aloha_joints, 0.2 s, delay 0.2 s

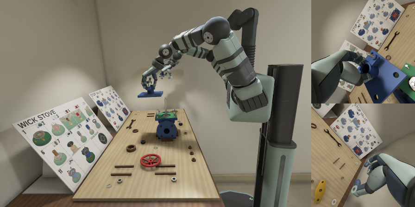R joints 148 41 53 81 64 -25 -61, 560 -287 300, 0 0 -100, 97 22 0, 28, tips 13 12 91, 13 67 91, 5 37 62, -8 34 56. L joints 155 18 48 94 59 -24 -14, 532 133 299, -1 1 -100, -100 -7 1, 26, tips 11 -20 104, 22 -59 105, 6 -58 106, -8 -31 50. Torso joints 673. Base. Camera 231 913 417, 32 -91 -24, -95 -32 -6
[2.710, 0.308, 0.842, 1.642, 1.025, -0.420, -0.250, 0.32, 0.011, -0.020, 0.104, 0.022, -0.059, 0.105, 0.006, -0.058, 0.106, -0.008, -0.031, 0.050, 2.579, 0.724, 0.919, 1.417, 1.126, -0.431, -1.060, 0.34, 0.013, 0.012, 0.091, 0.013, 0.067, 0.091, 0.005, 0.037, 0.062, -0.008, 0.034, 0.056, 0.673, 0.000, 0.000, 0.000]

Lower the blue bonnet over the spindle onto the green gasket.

[2.721, 0.314, 0.855, 1.680, 1.029, -0.410, -0.220, 0.14, 0.021, -0.069, 0.071, 0.016, -0.030, 0.092, 0.003, -0.030, 0.090, -0.008, -0.031, 0.051, 2.581, 0.729, 0.920, 1.424, 1.126, -0.428, -1.058, 0.35, 0.013, 0.011, 0.091, 0.013, 0.067, 0.091, 0.005, 0.037, 0.062, -0.008, 0.034, 0.055, 0.674, 0.000, 0.000, 0.000]
